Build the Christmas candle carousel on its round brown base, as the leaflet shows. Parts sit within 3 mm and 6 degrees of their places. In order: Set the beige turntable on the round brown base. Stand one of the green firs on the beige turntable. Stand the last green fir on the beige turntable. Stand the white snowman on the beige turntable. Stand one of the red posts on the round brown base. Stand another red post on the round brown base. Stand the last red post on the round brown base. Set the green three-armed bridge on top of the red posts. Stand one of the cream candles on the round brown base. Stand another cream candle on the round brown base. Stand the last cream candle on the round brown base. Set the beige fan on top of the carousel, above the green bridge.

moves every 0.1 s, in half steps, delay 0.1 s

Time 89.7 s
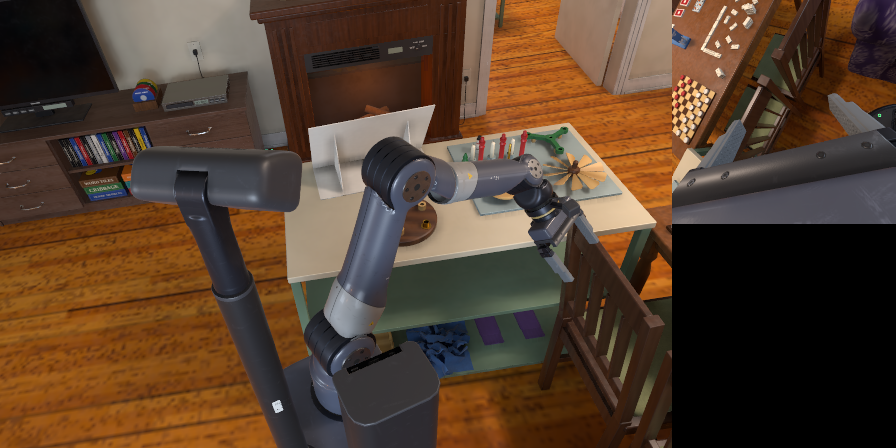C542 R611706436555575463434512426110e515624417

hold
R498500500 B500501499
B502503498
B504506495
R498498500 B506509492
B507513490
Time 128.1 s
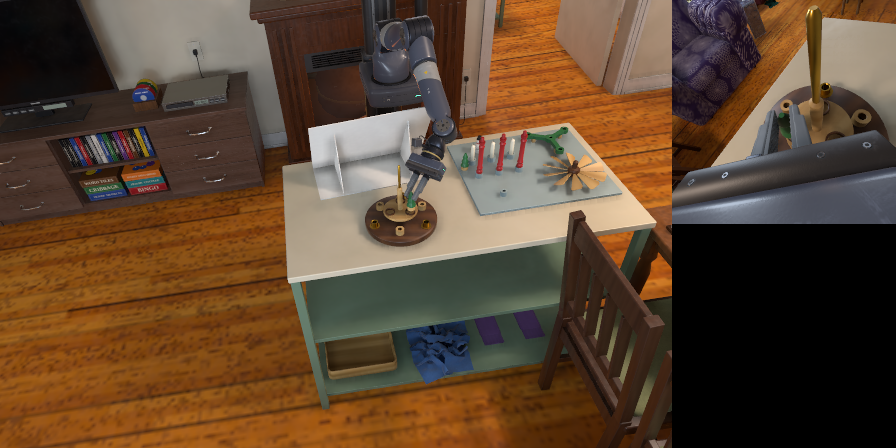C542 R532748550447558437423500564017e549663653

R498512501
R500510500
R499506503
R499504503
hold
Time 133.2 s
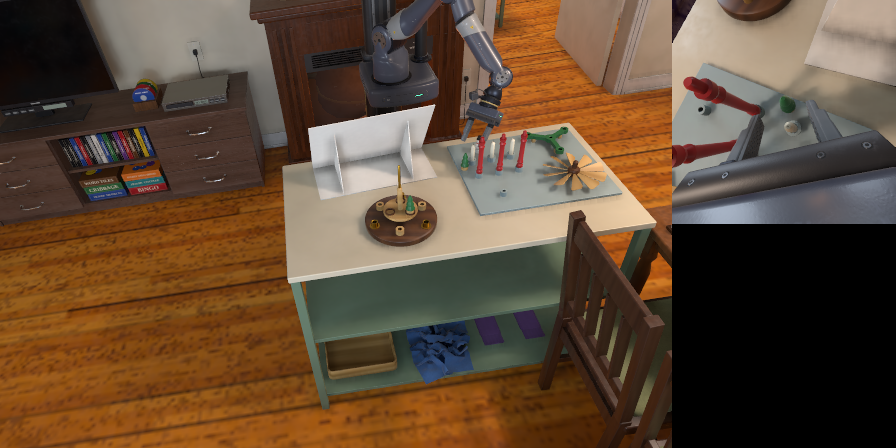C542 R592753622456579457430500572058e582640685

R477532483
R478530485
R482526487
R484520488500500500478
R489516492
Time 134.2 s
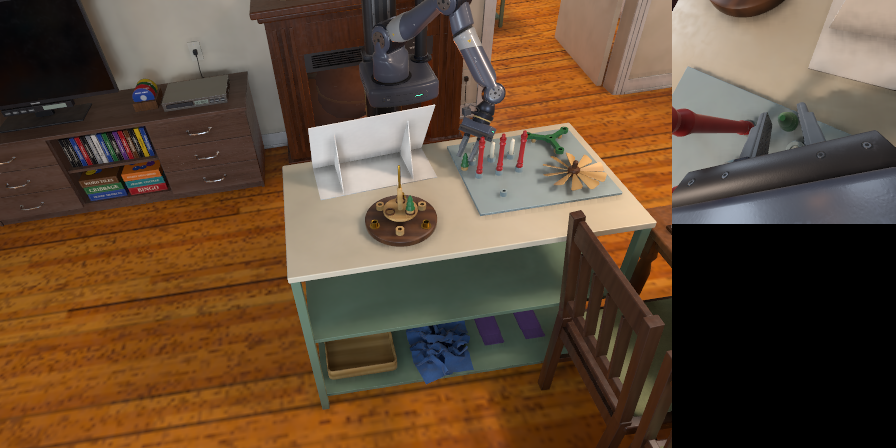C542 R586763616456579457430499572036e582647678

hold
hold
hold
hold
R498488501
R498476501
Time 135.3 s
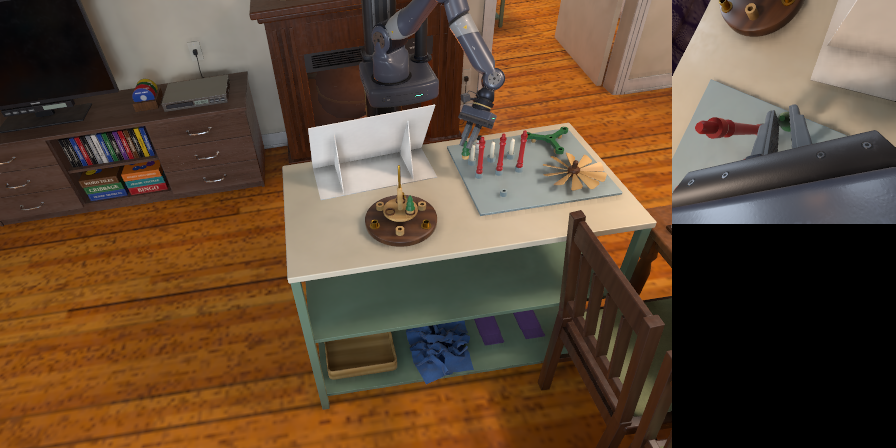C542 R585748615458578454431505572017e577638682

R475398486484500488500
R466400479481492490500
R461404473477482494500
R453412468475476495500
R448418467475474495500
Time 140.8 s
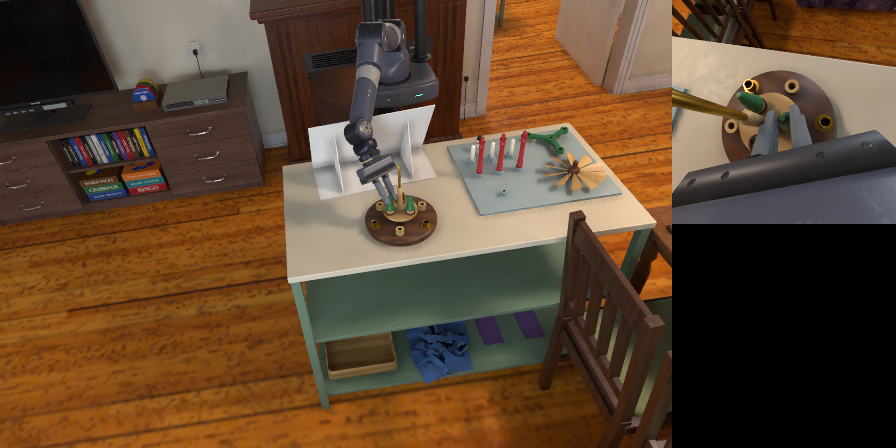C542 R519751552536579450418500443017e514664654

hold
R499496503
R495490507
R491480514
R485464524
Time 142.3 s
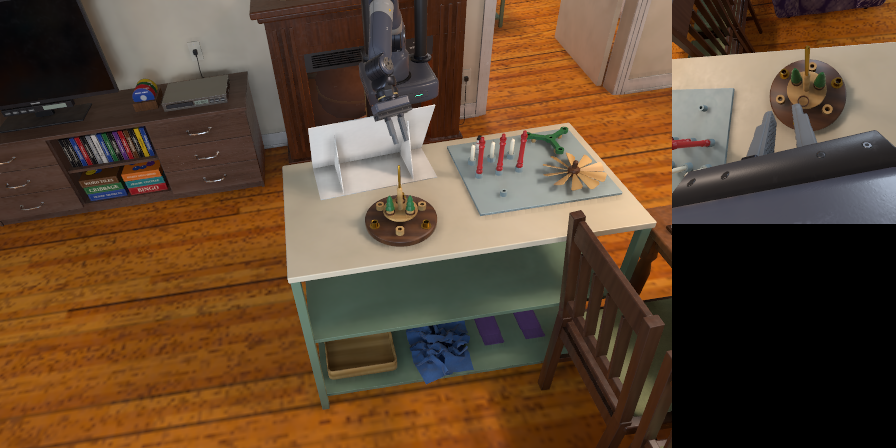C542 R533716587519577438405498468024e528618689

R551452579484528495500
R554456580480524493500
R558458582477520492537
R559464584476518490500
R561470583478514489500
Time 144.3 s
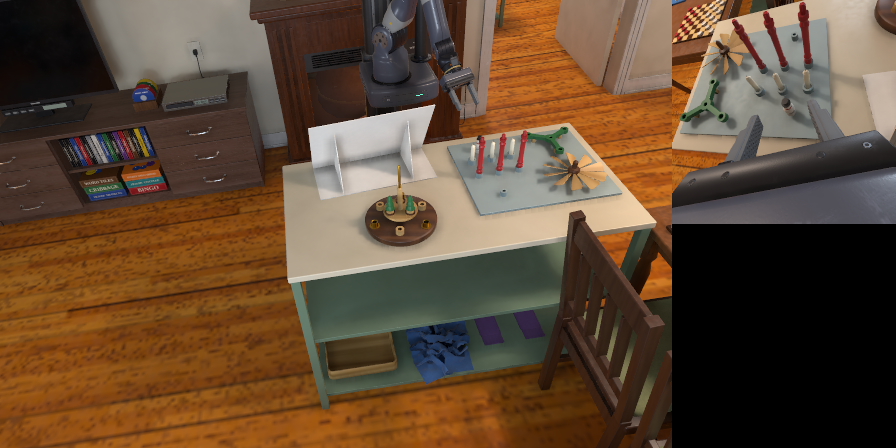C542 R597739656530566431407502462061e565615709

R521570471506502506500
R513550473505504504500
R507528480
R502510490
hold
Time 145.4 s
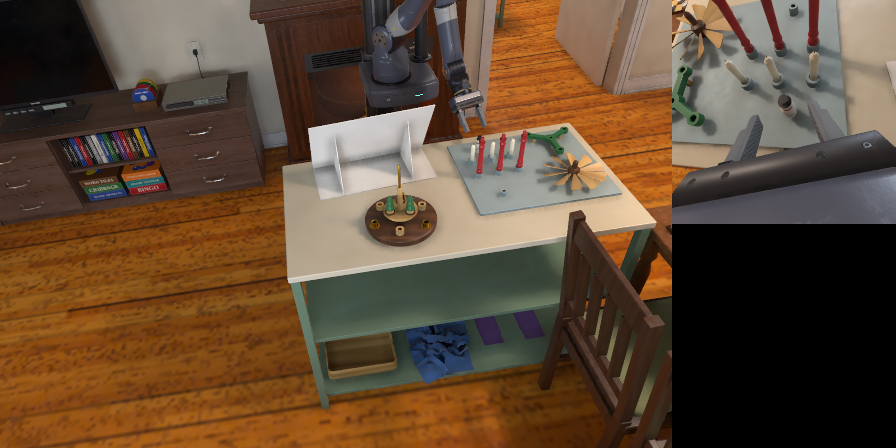C542 R602757646525571434407500464061e579631692

R506526474
R505522479
R504520482500500500478
R504514486
R502508492
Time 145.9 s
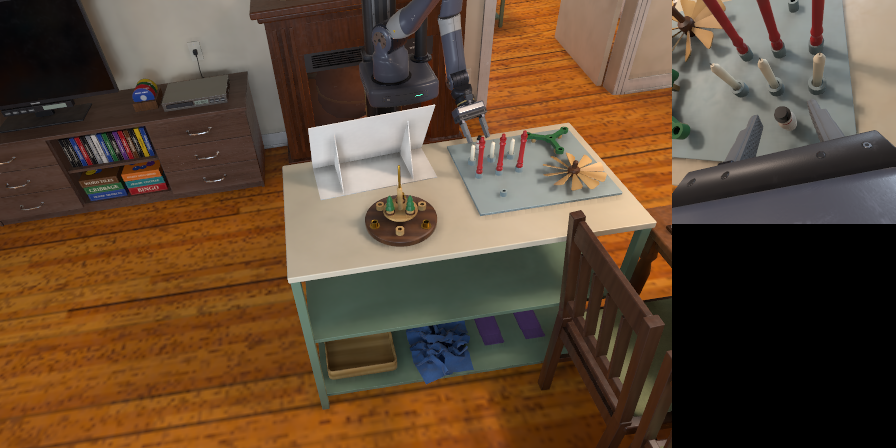C542 R604763641525571434407499464057e581637687

hold
R498500501
R498500501499500498461
hold
hold
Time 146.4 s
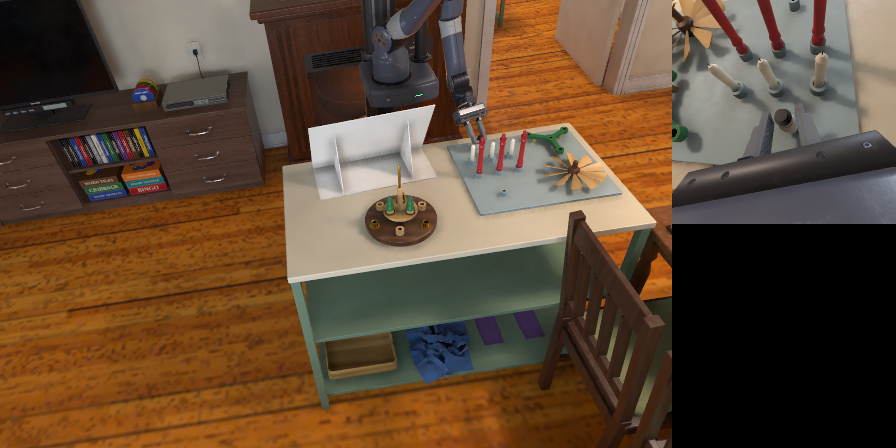C542 R604764640526570434407500464026e582638686

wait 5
R497498499
hold
hold
hold
R498488501
R496474500
R495456498500502500500
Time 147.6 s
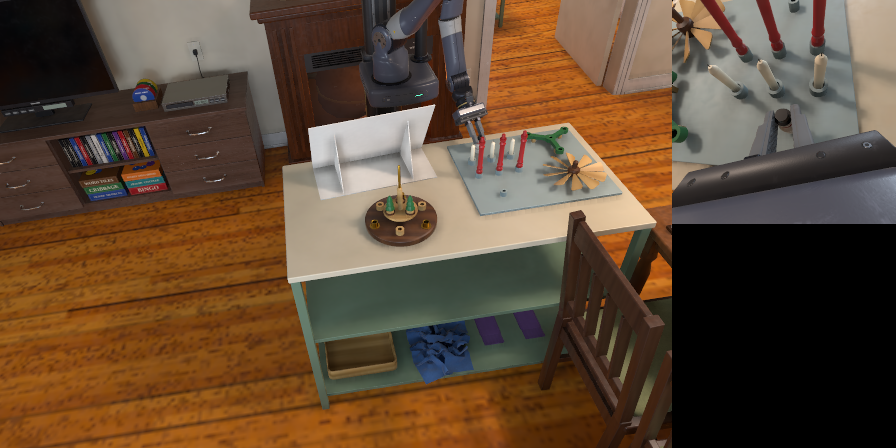C542 R604763640526570434407500464020e581637686

R493438495500504500500
R482420487500508500500
R469408476500514500500
R459408465500516500500
R452412457500518500500
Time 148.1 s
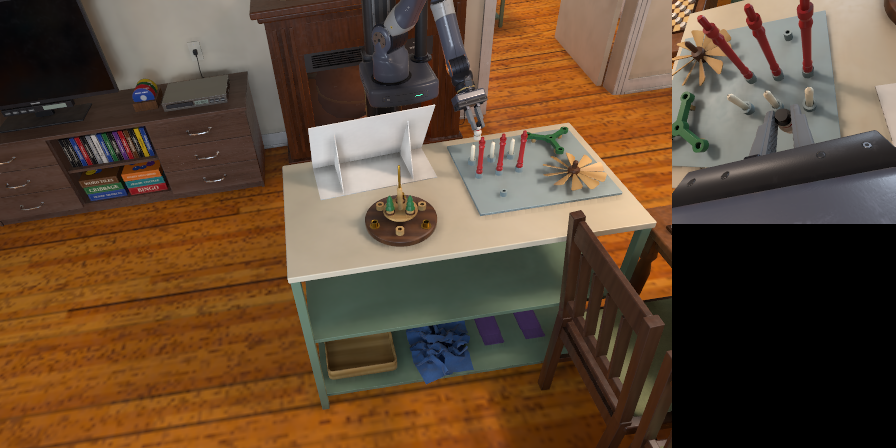C542 R600745637522571433405500470020e570623696

R450422457500520500500
R449430455500520500500
R445438452501520502500
R440442448501522502500
R435444442500524500500
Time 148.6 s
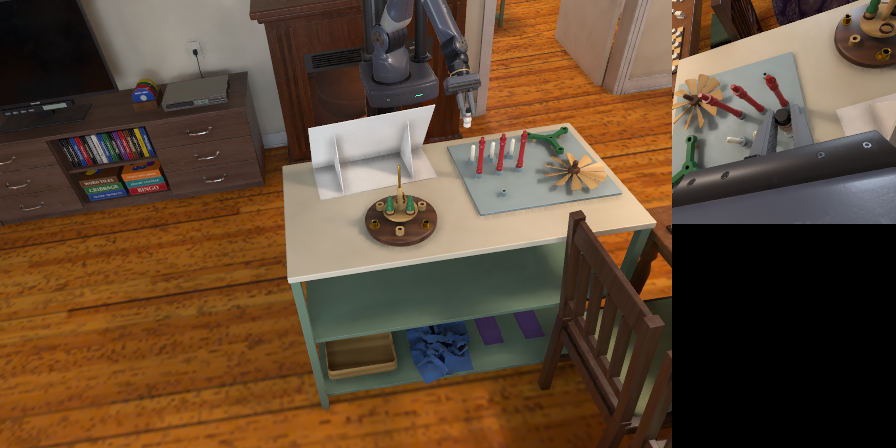C542 R587725624509571430401500487020e555613705

R428446437500526500500
R422454435500528500500
R420462432498528501500
R417472426499530503500
R417484426500530500500
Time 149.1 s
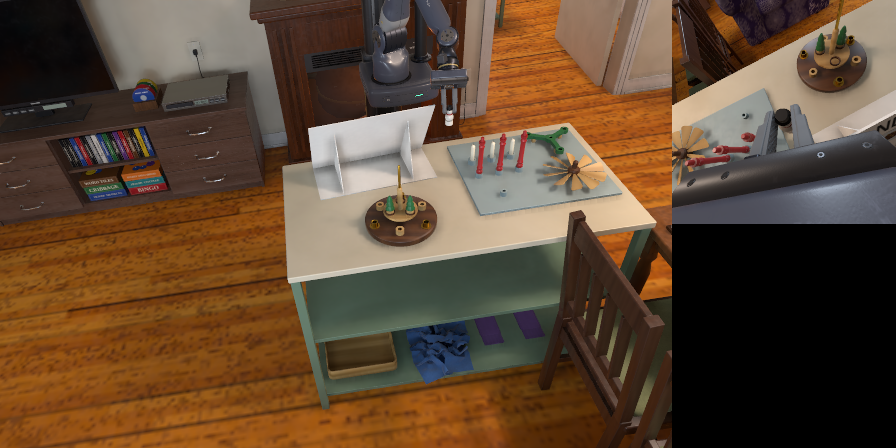C542 R568711607492571430401500511020e547612704

R416500425500528500500
R416514427500528500500
R420528432498526501500
R427542435498526501500
R430558438498524501500
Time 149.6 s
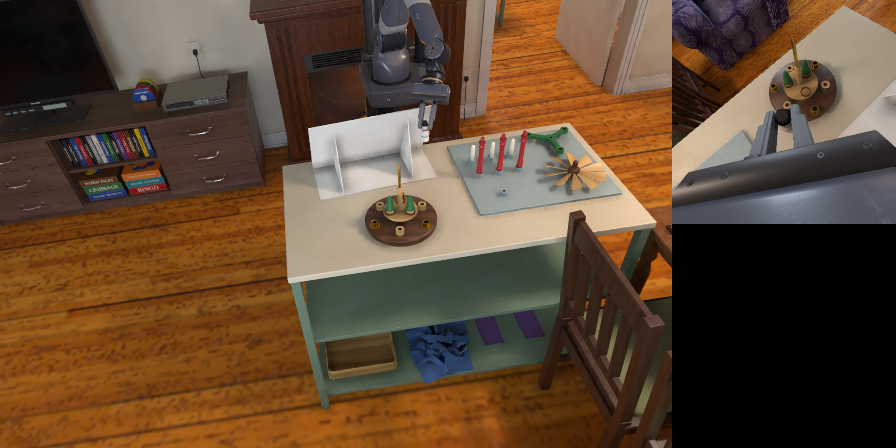C542 R546713586474571435407500537020e545619690

R438570443498522501500
R444580451500520500500
R454588457500518500500
R466584466498514501500
R475578475498512501500
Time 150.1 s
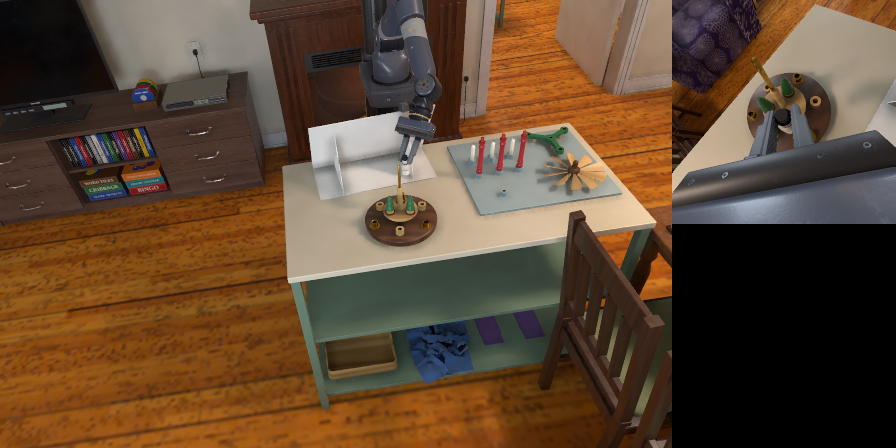C542 R530733571461571442417500555020e543636669

R484556483
R491538491500504500500
R496516497
R498504501
hold
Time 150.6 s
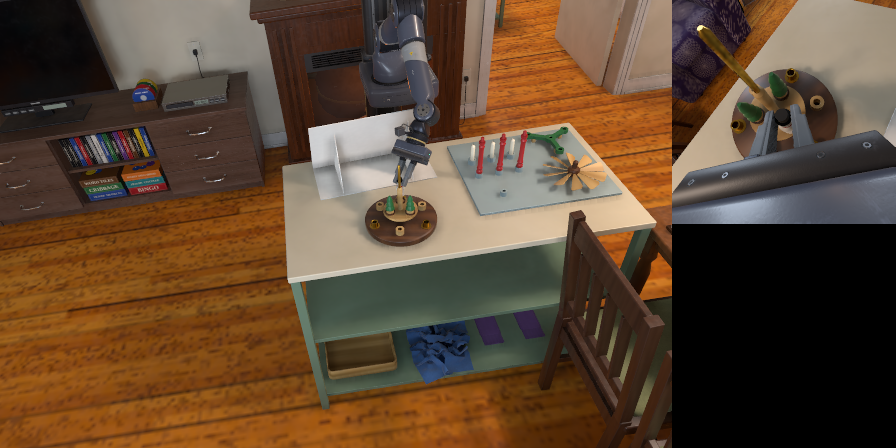C542 R526747566457571444420500561020e543647661

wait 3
R501498502
hold
hold
R499498503
hold
hold
R496504493
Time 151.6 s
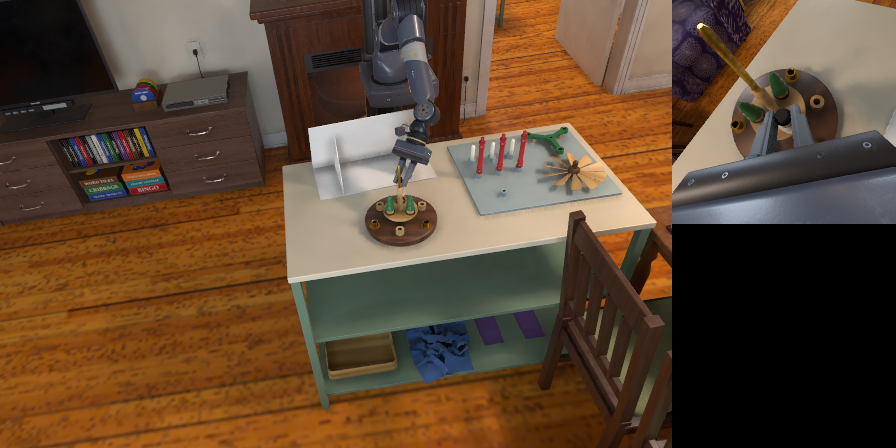C542 R526747567457571444420500561020e543647661

R493510488
R495512491
R499510498
R499510503
R499510503
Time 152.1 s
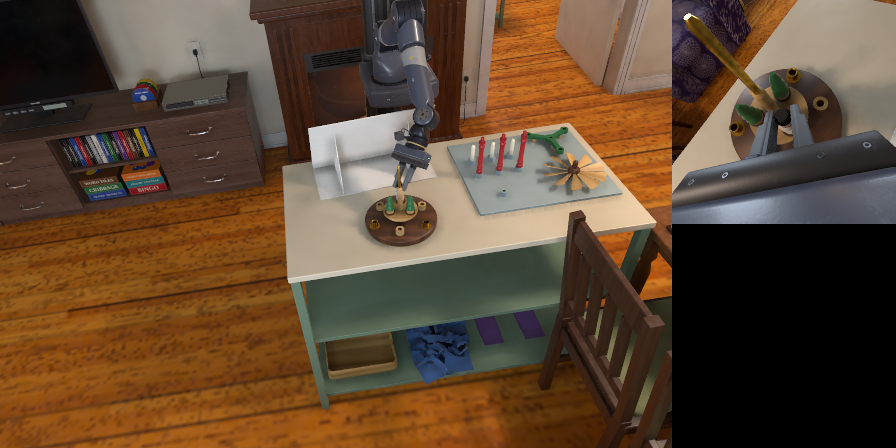C542 R525750565457571444420500561020e543650659

R498506501
R500504500
hold
R499500503
hold
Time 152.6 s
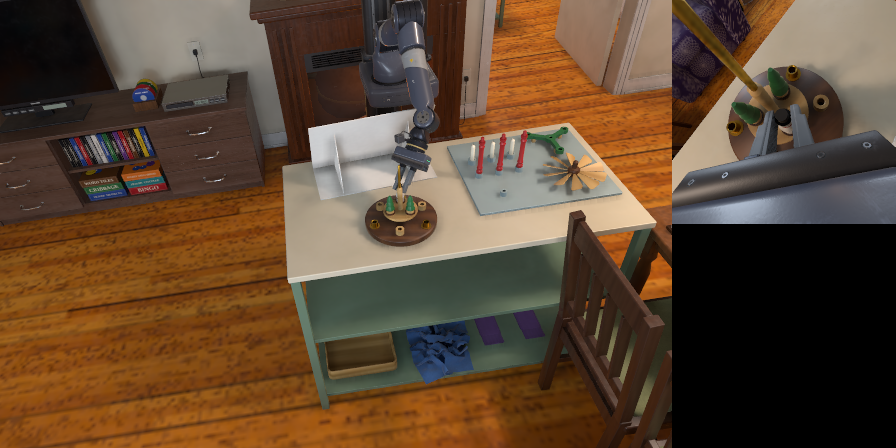C542 R525752564457571444420500560020e543651658

hold
R501498502500500500510
R501498502500500500507
hold
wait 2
R501492506
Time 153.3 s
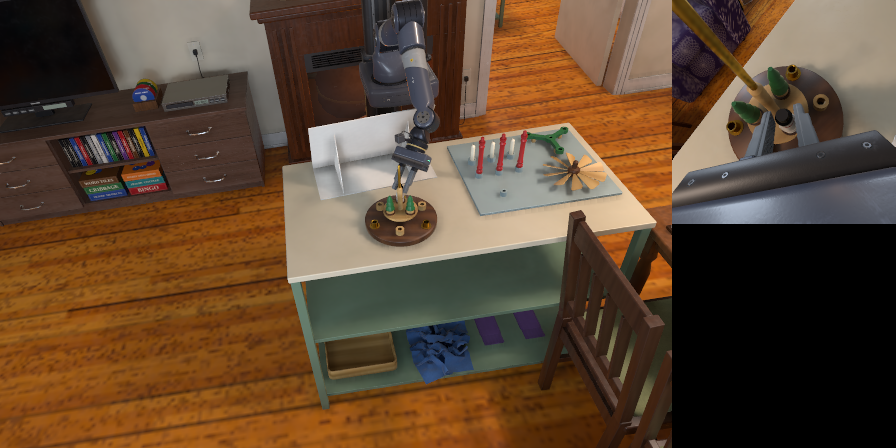C542 R525752564457571444420499560027e543651658

R507484512
R514474522
R521464530
R524448537
R525436539
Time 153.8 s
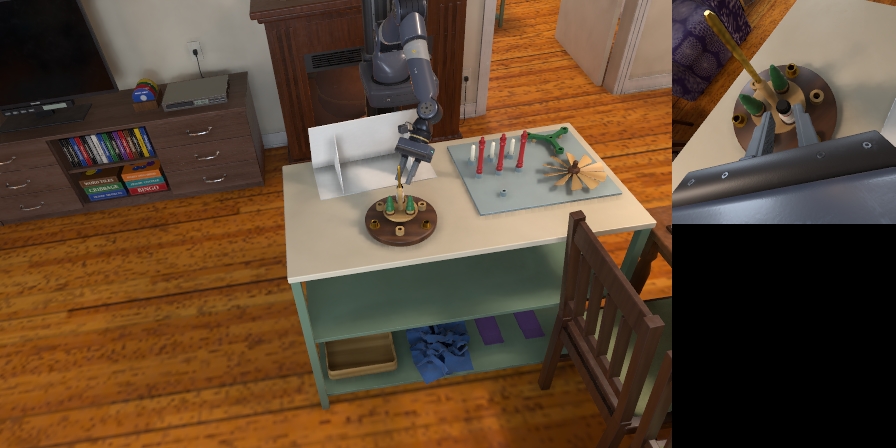C542 R530743571457571444420499560027e545643664

R524422537
R521414534500500500533
R515410533
R507410535
R503416544
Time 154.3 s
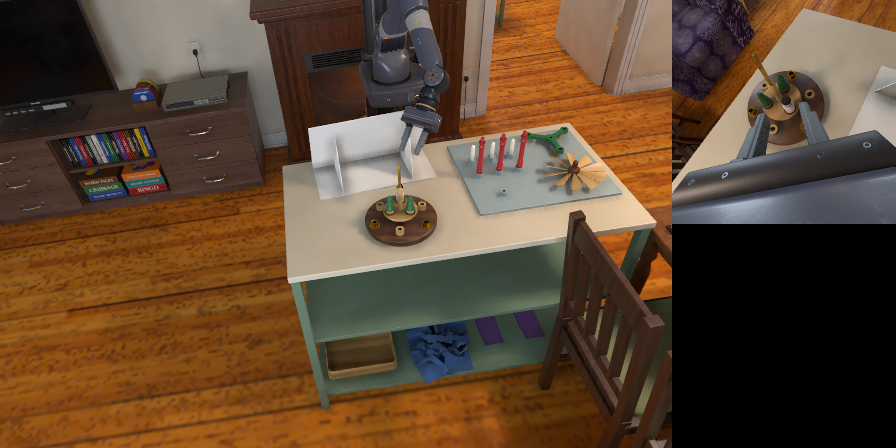C542 R535723579457570443420500560045e546630675

R501418552
R502428546
R505436536
R504454525
R504468516
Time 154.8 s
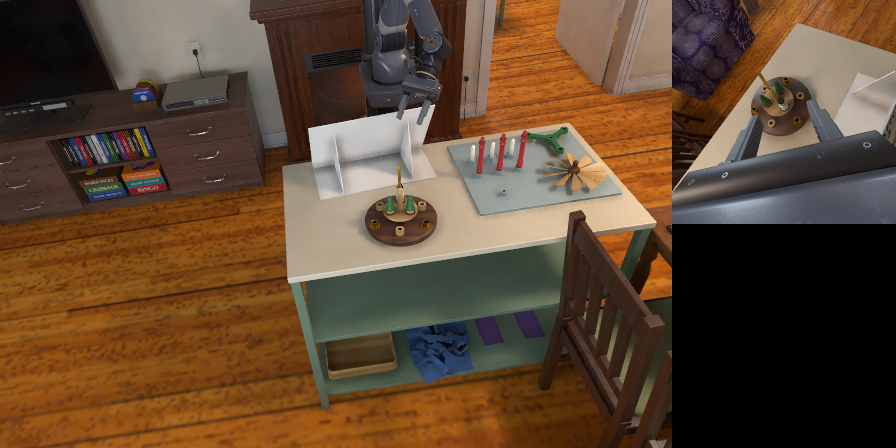C542 R536704590457570443420500560060e544618692

R502484508
hold
hold
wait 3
R497498499
hold
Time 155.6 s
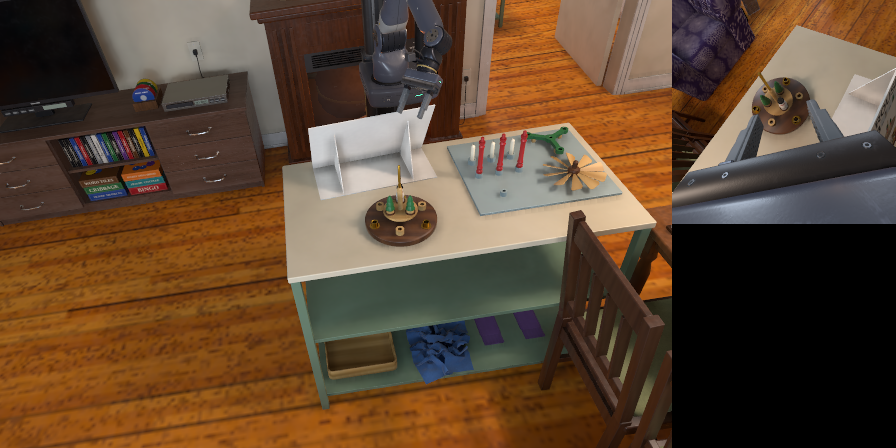C542 R537701591457571444420500560060e544616695

hold
hold
B501496500
B503484499
B505469498
B507456497
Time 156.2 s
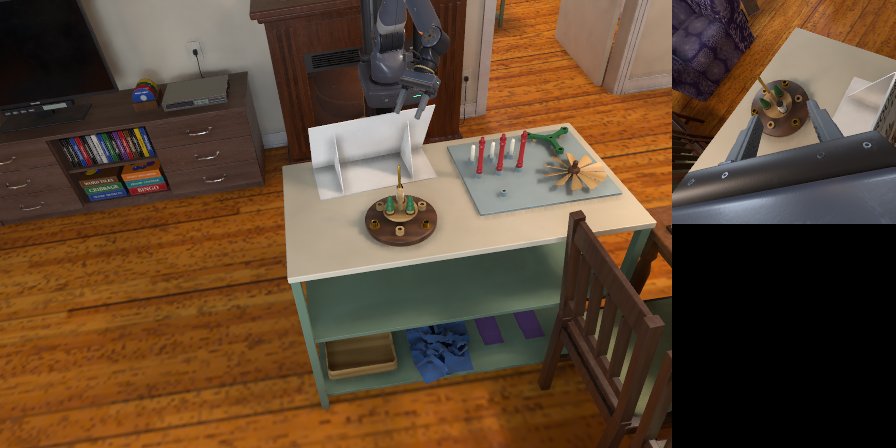C542 R533701590457570444420499561060e541616694

R494500501 B508450497
B508449497
B507456497
B505466498
B503483499
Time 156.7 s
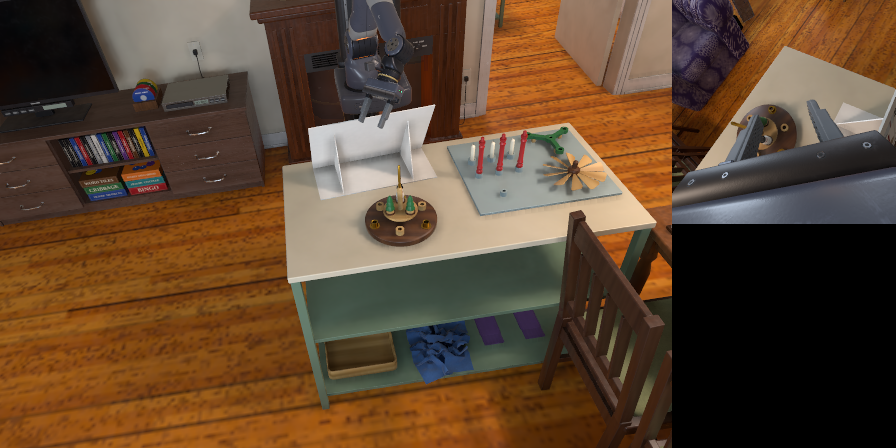C542 R505701582456571444421500561060e516616687

hold
hold
hold
hold
hold
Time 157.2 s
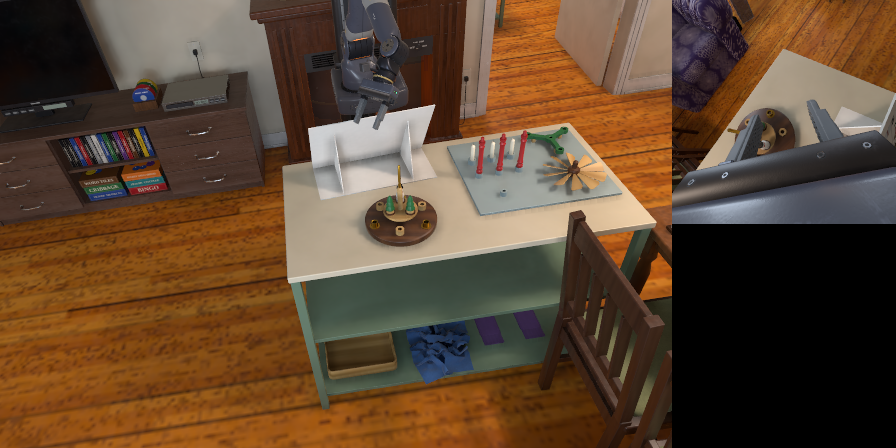C542 R503701582456571444421500562060e512616685

hold
hold
R508500502
R518500504500498500500
R535494513498494501500
R551488522498490501500
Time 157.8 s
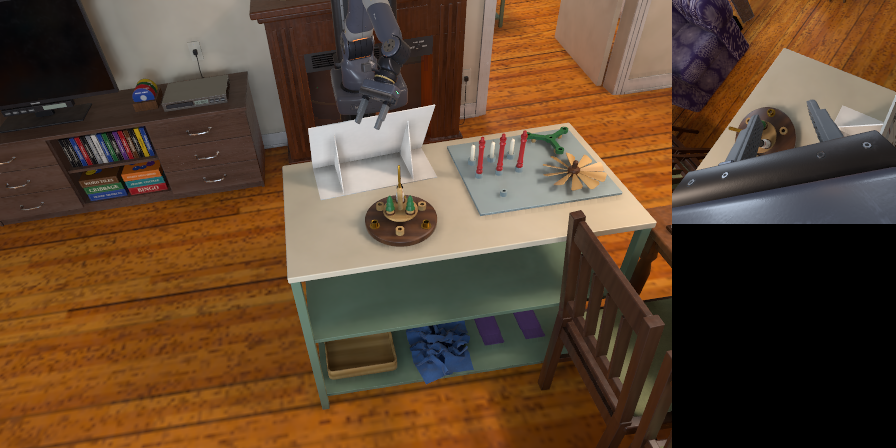C542 R505701582456571444421500561060e512616685

R572484531498486501500
R586486539498482501500
R594494542498476501500
R598500542497472502500
R602506544496470500500
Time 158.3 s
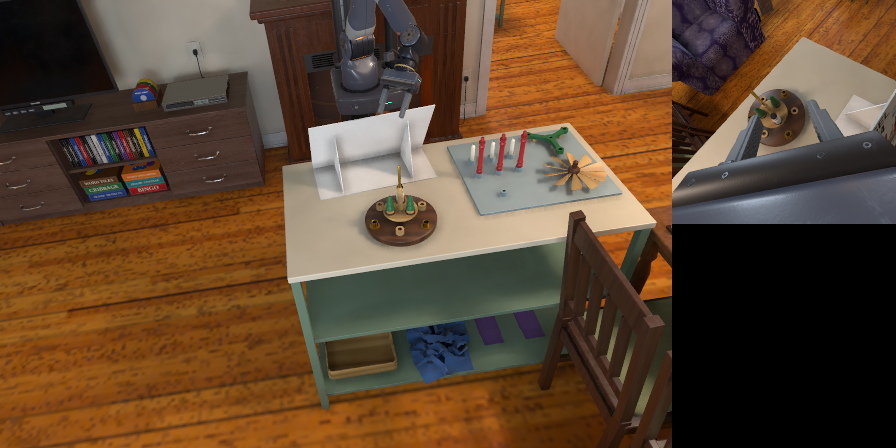C542 R525698590465569437412499548060e517613693

R601510542496470500485
R601516542496466500500
R598520541496466500500
R600526541494464501500
R600532541494462501500
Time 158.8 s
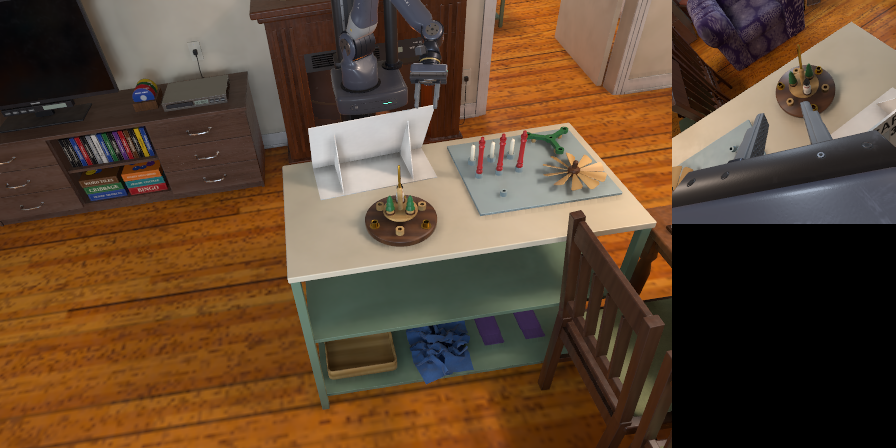C542 R553702602484565426402500521045e522612699

R596538538496464500500
R594540537495464498500
R593546535495464498500
R594552533496466497500
R591560528496468497500
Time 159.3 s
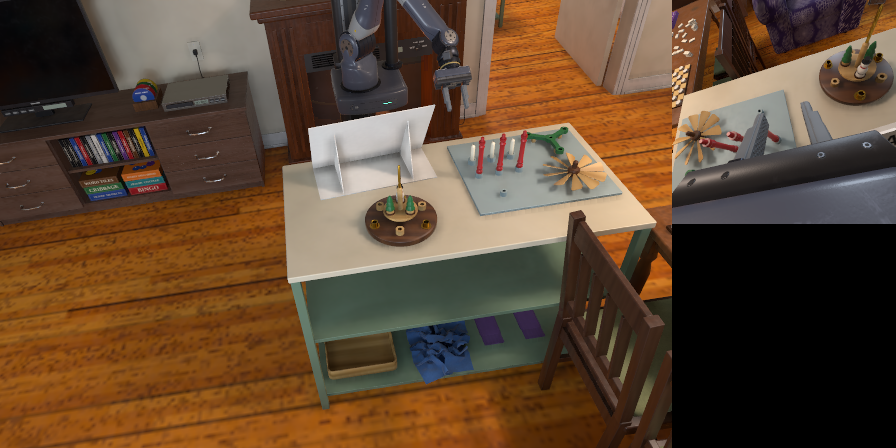C542 R580712612510561422401499486045e532615699

R583562522496470497500
R578570514496472497500
R574572505496476497500
R562572493497480499500
R549564485497484499500
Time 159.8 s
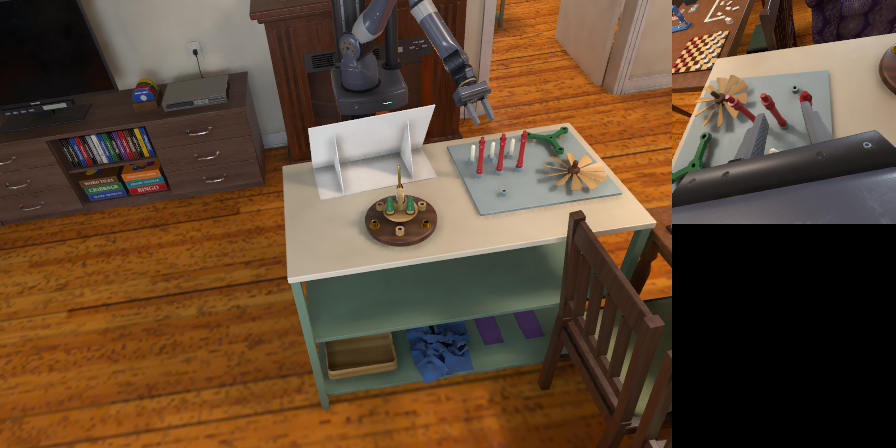C542 R603731617532559425408500461045e547627691

R528546480499490498500
R514526483499494498500
R506510490
R501502497
hold
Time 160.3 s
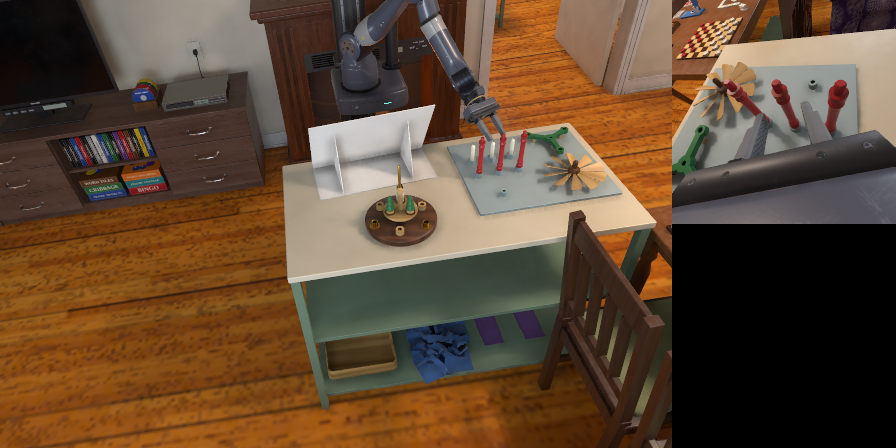C542 R611743613539558428412500453045e555637684

hold
R502510487
R507524476
R509530475
R510526476
R509522479
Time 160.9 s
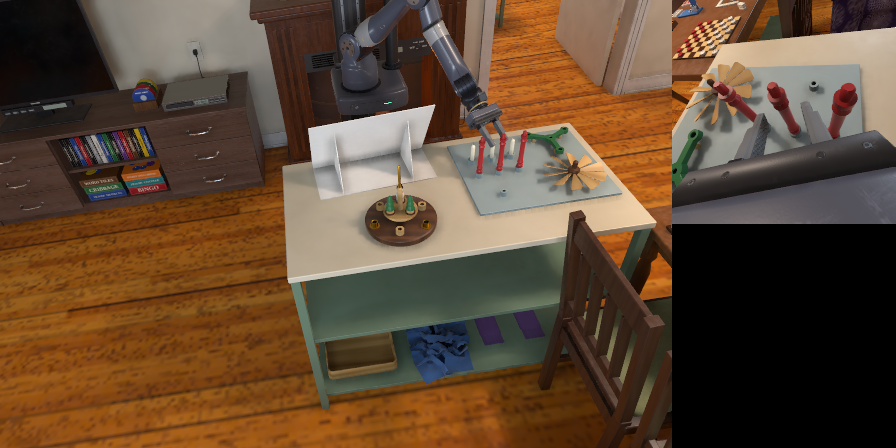C542 R613747609538558428412500453045e556641680

R506520483500500500489
R505514488
R503508494
R501502497
hold
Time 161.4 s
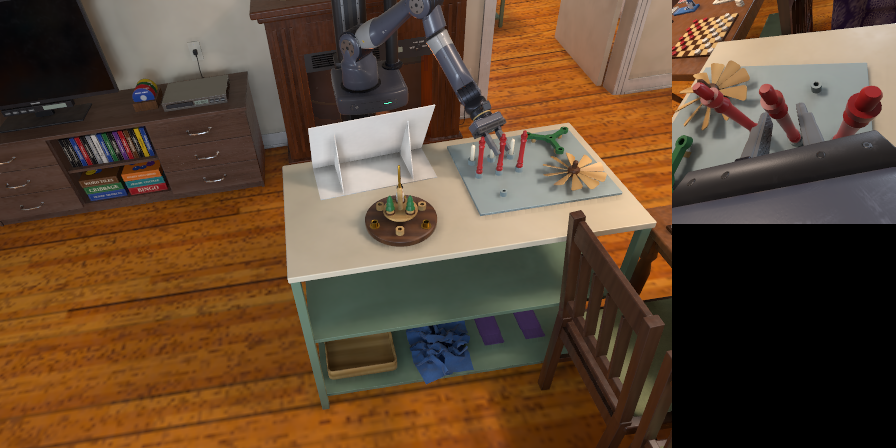C542 R615752605538558428412500453034e559647677

hold
R497498502499500498466
hold
R498498501
hold
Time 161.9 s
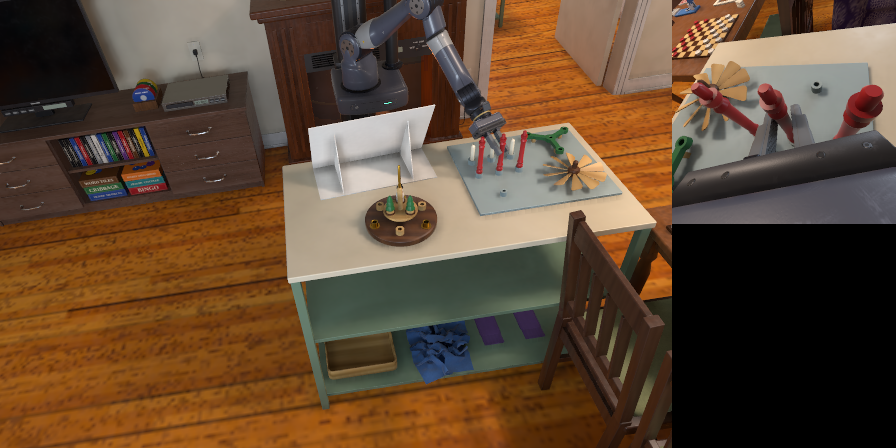C542 R615752604539557428412500453016e559647677

hold
hold
R498486501
R498474501
R497456502
R496438500
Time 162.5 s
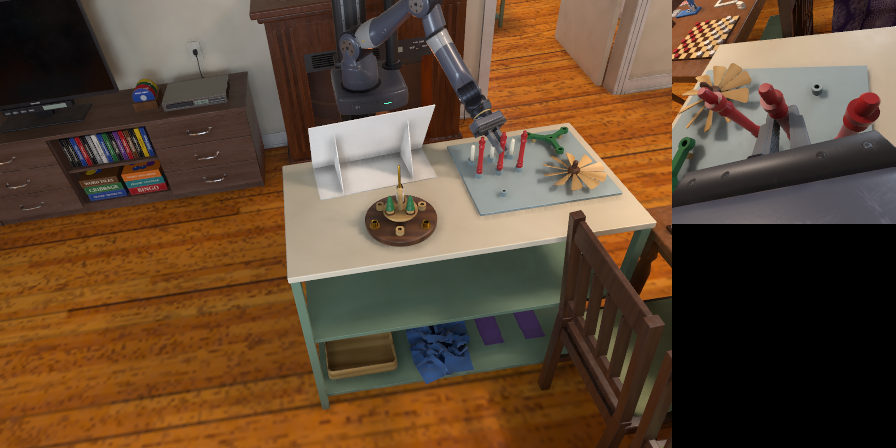C542 R615750604539557428412500453015e558645677

R487418493496502497500
R475408484494506494500
R452418467494510494500
R432434451494514494500
R418446438494518494500
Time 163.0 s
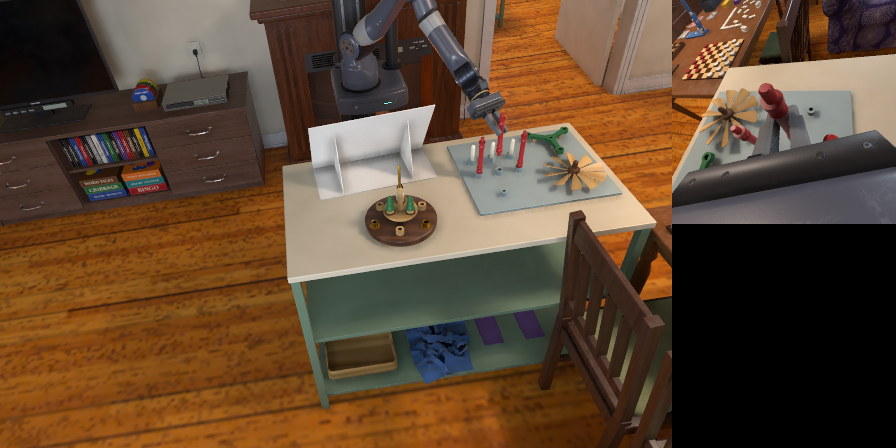C542 R610730600538554424410502456015e549633682

R412458437495518496500
R411464435496518497500
R410470436497516499500
R410474436500508500500
R410478436505500502500
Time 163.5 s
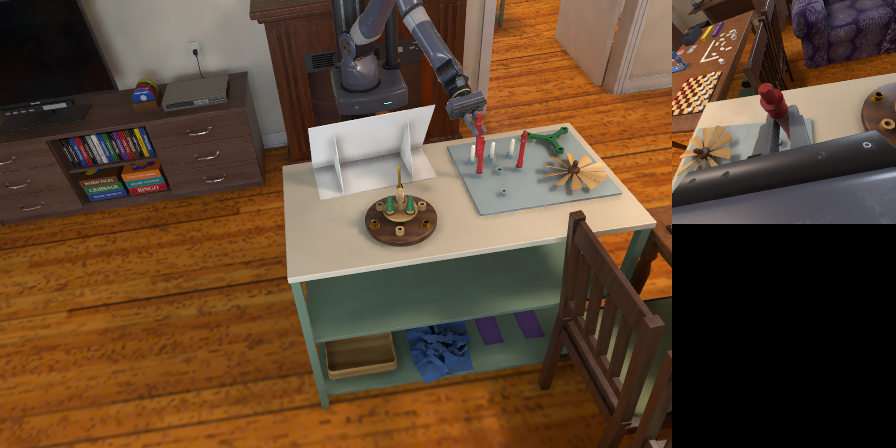C542 R587719583527550417404503471015e537628679

R413482438509492504500
R420486442509488504500
R439492460509490504500
R465496478505492502500
R481494486500494500500
